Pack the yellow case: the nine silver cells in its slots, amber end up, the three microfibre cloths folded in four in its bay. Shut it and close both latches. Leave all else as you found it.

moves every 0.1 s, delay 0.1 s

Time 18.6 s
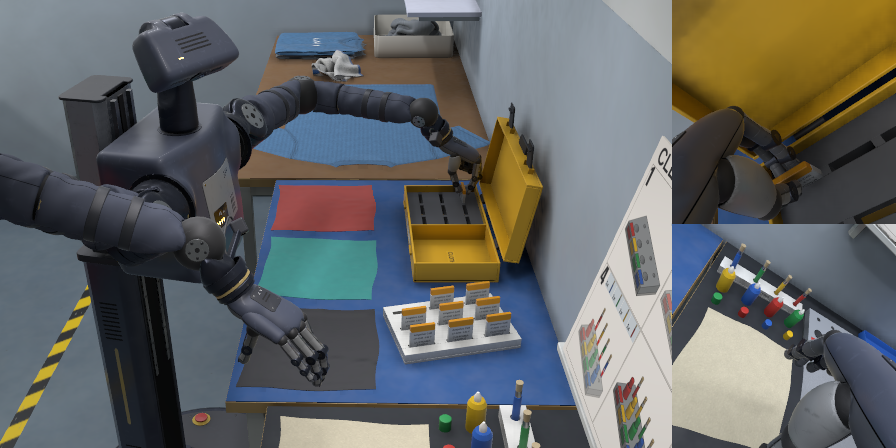C529 R478681483500600500596500473096t515488623i521606624m504606625r487607622l472604602e379608491 L582718697502600500400502501007t515466625i524445626m506444625r490457556l478458551e481666727

Lt500509500i500487500m500489500r500501502
Lt500507500i499490500r500502506l501502505
Lr500501504l501501504
Lr500502507l501501506
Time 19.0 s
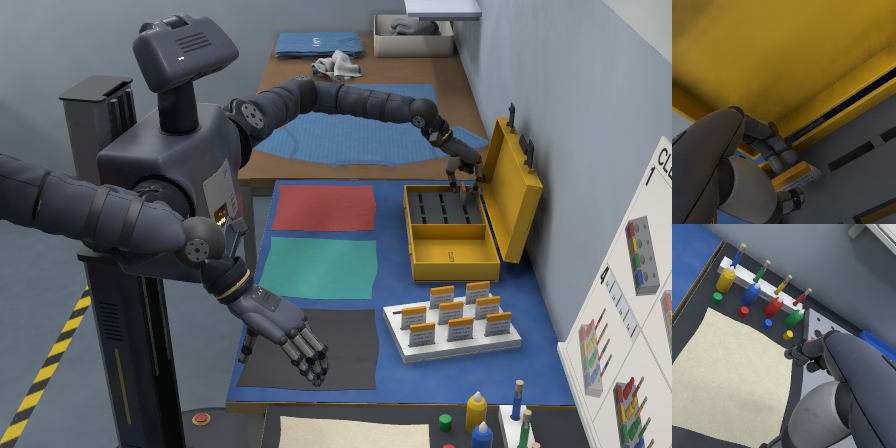C529 R478681483500600500596500473096t515488623i521606624m504606625r487607622l472604602e379608491 L582718697502600500400502501027t515474625i524432626m506433625r490459559l478460554e482666727

Lr500501505l500501504
Ll500501504
Lr500500502
hold
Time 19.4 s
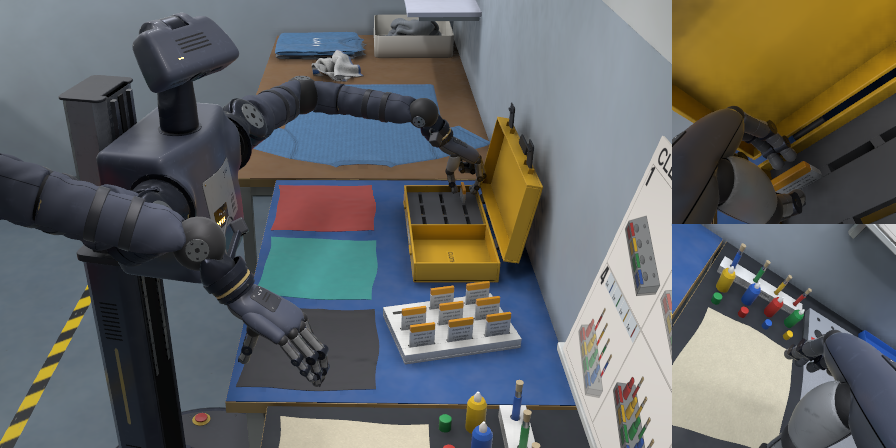C529 R478681483500600500596500473096t515488623i521606624m504606625r487607622l472604602e379608491 L582718697502600500400502501028t515475625i523432626m506432625r490460565l478461559e482666727

hold
L500493500
L500484500
L500474499
L499470495500501500500
